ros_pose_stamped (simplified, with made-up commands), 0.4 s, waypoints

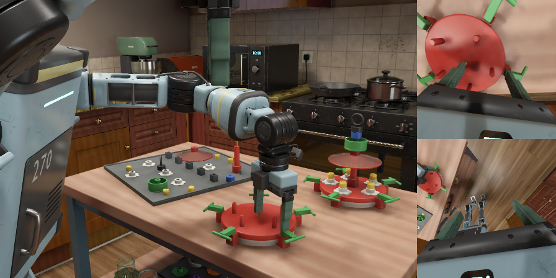R 422 -266 425, 0 0 -100, 0 -100 0, 110. L 555 79 58, -2 4 -100, 46 -88 -5, 89. Base. Camera 399 -795 473, 2 97 -25, 100 -2 -2
right_pose: {position: {x: 0.4219, y: -0.2656, z: 0.4251}, orientation: {x: -1.000, y: -0.001, z: 0.001, w: 0.001}}
right_gripper: {position: 0.1100}
left_pose: {position: {x: 0.5553, y: 0.0792, z: 0.0584}, orientation: {x: -0.971, y: -0.240, z: 0.007, w: 0.022}}
left_gripper: {position: 0.0891}
base: {forward: 0.0000, left: 0.0000, turn_left: 0.000}

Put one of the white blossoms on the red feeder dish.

right_pose: {position: {x: 0.4220, y: -0.2655, z: 0.4256}, orientation: {x: -1.000, y: -0.001, z: 0.001, w: 0.001}}
left_pose: {position: {x: 0.5410, y: 0.1017, z: 0.0926}, orientation: {x: -0.970, y: -0.243, z: 0.007, w: 0.024}}
left_gripper: {position: 0.0893}
base: {forward: -0.0001, left: 0.0001, turn_left: 0.000}
